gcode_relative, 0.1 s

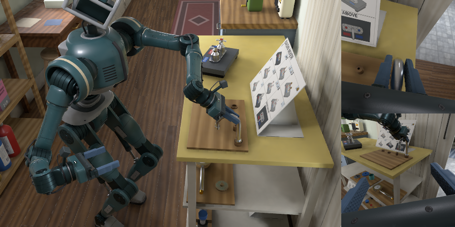R 333 -399 183, 52 85 -7, 84 -50 23, 110. L 646 9 145, 74 26 -62, 33 -94 0, 22. Base. Camera 899 -1010 952, -37 71 -60, 90 44 -5

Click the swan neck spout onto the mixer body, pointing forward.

T2 G91 G1 X0.0 Y0.0 Z0.0 A0.0 B0.0 C0.0 S0.0
